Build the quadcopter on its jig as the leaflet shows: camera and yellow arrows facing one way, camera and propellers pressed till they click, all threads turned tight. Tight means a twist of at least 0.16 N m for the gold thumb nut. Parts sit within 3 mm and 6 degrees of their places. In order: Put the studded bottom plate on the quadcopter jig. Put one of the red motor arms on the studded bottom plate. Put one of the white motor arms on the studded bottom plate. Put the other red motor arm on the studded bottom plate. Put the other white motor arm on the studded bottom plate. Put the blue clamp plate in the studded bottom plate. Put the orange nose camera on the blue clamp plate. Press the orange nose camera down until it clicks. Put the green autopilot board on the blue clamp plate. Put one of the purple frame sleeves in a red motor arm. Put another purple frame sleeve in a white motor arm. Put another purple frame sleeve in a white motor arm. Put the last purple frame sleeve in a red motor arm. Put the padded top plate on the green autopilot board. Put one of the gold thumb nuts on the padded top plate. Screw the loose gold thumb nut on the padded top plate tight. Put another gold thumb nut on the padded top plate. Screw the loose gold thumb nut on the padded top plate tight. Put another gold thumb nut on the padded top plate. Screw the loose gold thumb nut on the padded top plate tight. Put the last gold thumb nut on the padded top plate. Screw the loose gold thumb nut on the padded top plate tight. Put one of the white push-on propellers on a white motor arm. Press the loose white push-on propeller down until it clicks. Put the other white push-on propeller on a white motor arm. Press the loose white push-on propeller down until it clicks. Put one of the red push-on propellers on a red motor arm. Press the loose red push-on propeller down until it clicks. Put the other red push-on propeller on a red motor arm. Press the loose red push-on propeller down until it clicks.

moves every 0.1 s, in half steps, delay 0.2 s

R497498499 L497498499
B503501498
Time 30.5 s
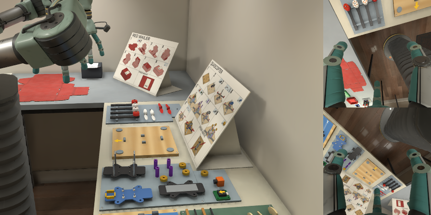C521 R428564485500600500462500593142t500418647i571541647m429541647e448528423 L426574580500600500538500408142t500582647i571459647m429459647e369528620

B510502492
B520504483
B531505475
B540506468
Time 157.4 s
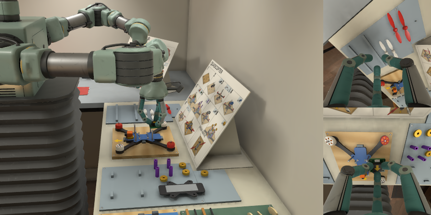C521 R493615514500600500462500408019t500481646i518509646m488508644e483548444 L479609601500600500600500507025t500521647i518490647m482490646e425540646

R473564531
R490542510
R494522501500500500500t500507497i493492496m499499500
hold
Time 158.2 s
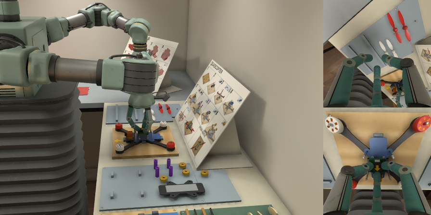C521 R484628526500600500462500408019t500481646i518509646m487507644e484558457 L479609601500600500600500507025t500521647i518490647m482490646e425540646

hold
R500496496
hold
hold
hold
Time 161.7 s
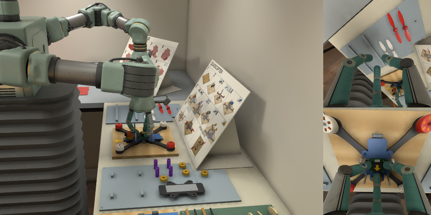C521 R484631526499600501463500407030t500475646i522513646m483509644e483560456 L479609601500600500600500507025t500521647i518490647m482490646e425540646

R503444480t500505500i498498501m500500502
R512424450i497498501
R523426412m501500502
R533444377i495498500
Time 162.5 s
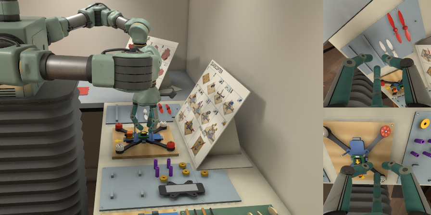C521 R490619506500600501463501407022t500481646i517510646m484509646e482550440 L479609601500600500600500507025t500521647i518490647m482490646e425540646

R531542374
R523540405
R516532437
R509518466
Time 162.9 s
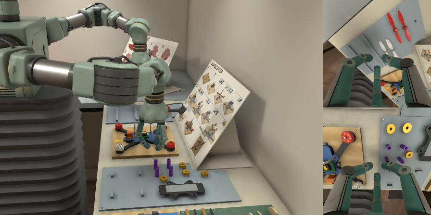C521 R496624484500600501462501407024t500480647i517510647m483510647e475551420 L479609601500600500600500507025t500521647i518490647m482490646e425540646

hold
hold
hold
hold
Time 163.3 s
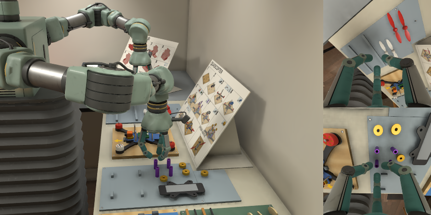C521 R498628478500600500463500407024t500480647i517510647m482510647e472553414 L479609601500600500600500507025t500521647i518490647m482490646e425540646

hold
R498498501
R496498502
hold
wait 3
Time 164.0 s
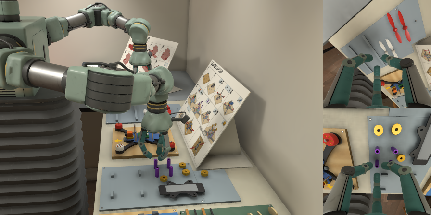C521 R498628478500600500463500407024t500480647i517510647m482510647e472553414 L479609601500600500600500507025t500521647i518490647m482490646e425540646

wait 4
R496510500
R496522500
R494530501
R496528500
R497518499
hold
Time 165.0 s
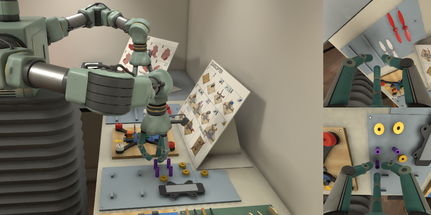C521 R497631479500600500462500407024t500480647i517510647m482510647e472555415 L479609601500600500600500507025t500521647i518490647m482490646e425540646

hold
Rt500505500i496498500m504498500
Rt500506500m505498500
Rt500506500i496498500m505497500
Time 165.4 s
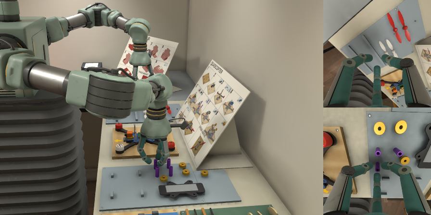C521 R497633479500600500463500407024t500480647i517510647m482510647e472557415 L479609601500600500600500507025t500521647i518490647m482490646e425540646

Rt500506500i495497500m505497500
Rt500506500m505497500
Rt500506500i495497500m505497500
Rt500502498i497498498m503498498
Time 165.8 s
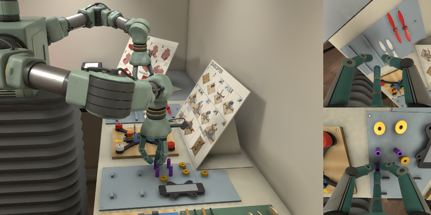C521 R497633479500600500463500407012t500487647i513508647m487507647e472557415 L479609601500600500600500507025t500521647i518490647m482490646e425540646

Rt500506496i492495495m508495495
Rt500510494i487493492m513492492
Rt500511494i486492491m514492491
Ri486493492
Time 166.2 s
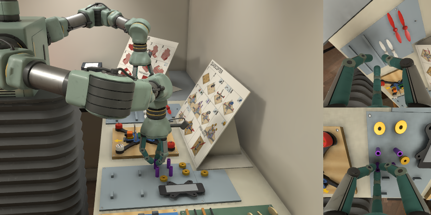C521 R497633479500600500463500407008t500489647i511506647m489506647e472557415 L479609601500600500600500507025t500521647i518490647m482490646e425540646

hold
hold
R497480499
R497464504
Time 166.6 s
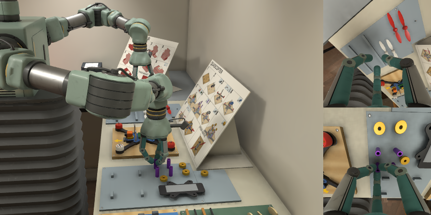C521 R497633479500600500463500407006t500490646i511506646m490506646e472557415 L479609601500600500600500507025t500521647i518490647m482490646e425540646

R497452520
R494450542
R491448580
R488446611
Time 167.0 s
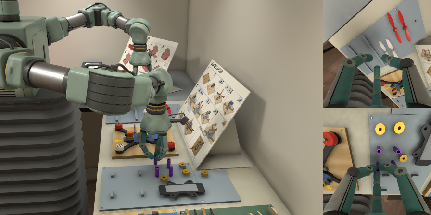C521 R497629480500600500462500407006t500490646i511506646m490506646e472555415 L479609601500600500600500507025t500521647i518490647m482490646e425540646

R486446637
R486448649
R484456646
R485466631
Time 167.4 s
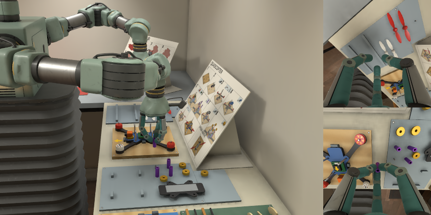C521 R496621497500600500463500407006t500490646i511506646m490506646e478551427 L479609601500600500600500507025t500521647i518490647m482490646e425540646

R488482600
R492496568
R494504535
hold
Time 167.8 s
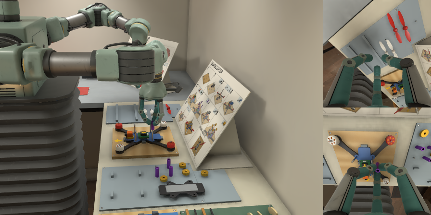C521 R494616517500600500462500407006t500490646i511506646m490506646e483548446 L479609601500600500600500507025t500521647i518490647m482490646e425540646

hold
hold
hold
hold
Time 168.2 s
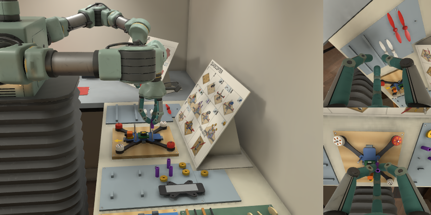C521 R494617520500600500462500407006t500490646i511506646m490506646e483549451 L479609601500600500600500507025t500521647i518490647m482490646e425540646

Rm514494492
hold
hold
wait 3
R498500496499500498500
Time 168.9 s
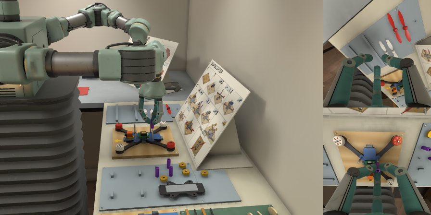C521 R494617520500600500463500407006t500491646i511506646m490506646e483549451 L479609601500600500600500507025t500521647i518490647m482490646e425540646

R498502496
R498506496
R497508499
R497510499
R497510499
R499510498
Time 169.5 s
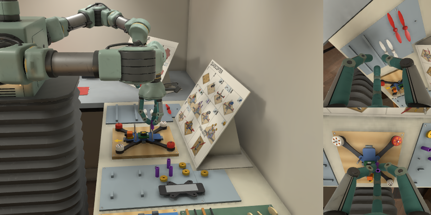C521 R494618520501600500463500407006t500491646i511506646m490506646e483549451 L479609601500600500600500507025t500521647i518490647m482490646e425540646

hold
Rt500509496i485494492m514493492
hold
hold
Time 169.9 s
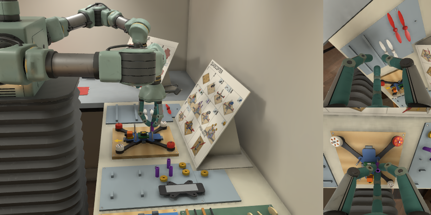C521 R494620520501600500462500407006t500491646i511506646m490506646e483550451 L479609601500600500600500507025t500521647i518490647m482490646e425540646

R496508497e502516504
R496522497
R496536497
R499542498
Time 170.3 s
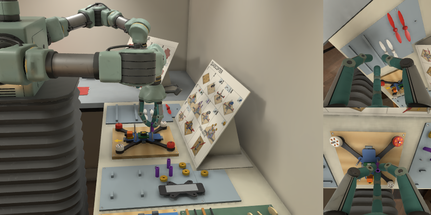C521 R494620520501600500463500407006t500490646i511506646m490506646e483551451 L479609601500600500600500507025t500521647i518490647m482490646e425540646

R499538498
R499532498t500507497i489495494m511494494
Rt500502499i496498498m504498498
Rt500499500i501500500m499500500
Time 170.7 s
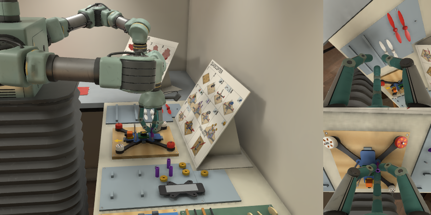C521 R494626520501600500463500407006t500490646i511506646m490506646e483555451 L479609601500600500600500507025t500521647i518490647m482490646e425540646

Rt500498500i502501500m498501500
Rt500497500i503502500m498502500
Rt500496500i503502500m497502500
Rt500494500i504503500m496503500
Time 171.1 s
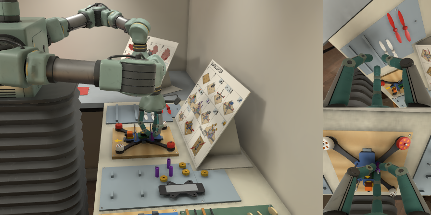C521 R494629520501600500463500407010t500489647i512507647m488507647e483557451 L479609601500600500600500507025t500521647i518490647m482490646e425540646

Ri502501500m497501500
Rm498501500
hold
Rt500499500
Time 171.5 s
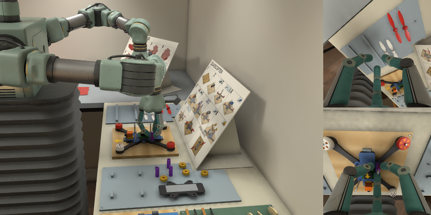C521 R494629520501600500463500407019t500483647i516509647m485509647e483557451 L479609601500600500600500507025t500521647i518490647m482490646e425540646

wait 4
R498498496
hold
hold
R499480489t500499500i501501500m499501500
R504464477
R517456443t500499500
R531462406
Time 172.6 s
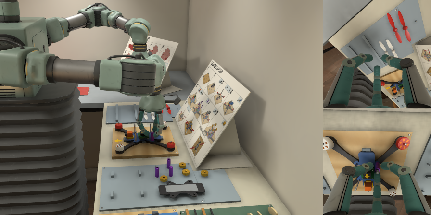C521 R494628519501600500463500407022t500481647i516510647m484510647e483557451 L479609601500600500600500507025t500521647i518490647m482490646e425540646

R543478370
R551494347501500502500
R551510342
R547518353
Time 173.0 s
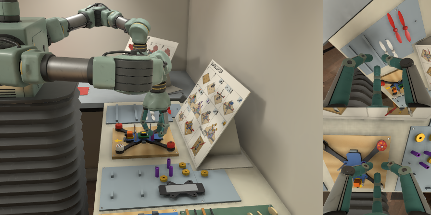C521 R499623506501600500463500407023t500480647i517510647m483510647e482552441 L479609601500600500600500507025t500521647i518490647m482490646e425540646

R537524384
R525524416
R514518451
hold
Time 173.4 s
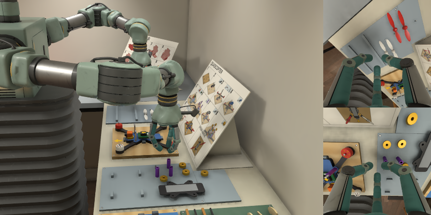C521 R506626484500600500463500407023t500480647i517510647m483510647e476552423 L479609601500600500600500507025t500521647i518490647m482490646e425540646

hold
hold
hold
hold
hold
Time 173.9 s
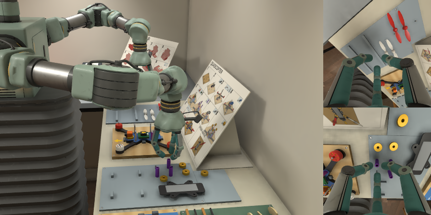C521 R508628480500600500463500407023t500480647i517510647m483510647e474553419 L479609601500600500600500507025t500521647i518490647m482490646e425540646

R496498502
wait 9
R499510498
R499522498
R499530498
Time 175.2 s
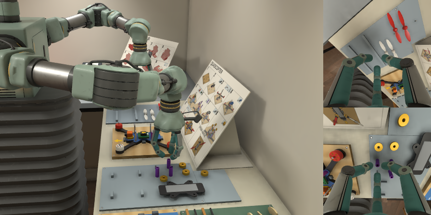C521 R507628480500600500463500407023t500480647i517510647m483510647e474553419 L479609601500600500600500507025t500521647i518490647m482490646e425540646

R497528499
R497518499
hold
hold
